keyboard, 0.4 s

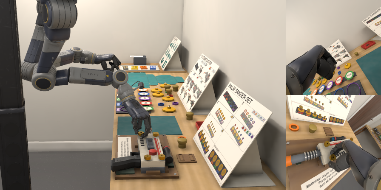R -2 551 1388, -1 100 1, 72 1 -70, 26, tips 14 27 124, 24 66 126, 6 68 126, -10 43 56, -22 42 51. L -123 395 1850, 65 76 3, -76 65 -3, 0, tips 21 -44 80, 17 -48 125, 6 -44 74, -10 -40 66, -22 -39 59. Base. Camera 614, 0 27 96, 100 -1 0

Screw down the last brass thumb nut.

R> r1 q43 z5 thumb 1 0 0 index 0 -1 -1 ring 0 -1 4 little 0 -1 4
